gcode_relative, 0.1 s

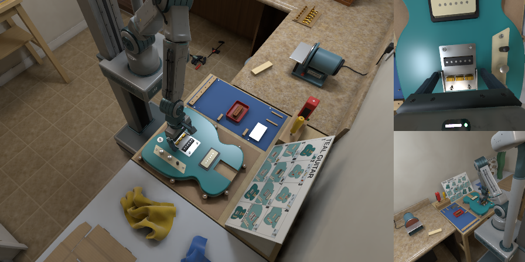R 425 -192 58, 15 0 -99, 0 -100 0, 102. Base. Camera 748 -555 988, -28 41 -87, 82 58 1

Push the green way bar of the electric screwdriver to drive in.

G91 G1 X6.0 Y9.4 Z10.1 A0.2 B-0.9 C0.0 S66.3
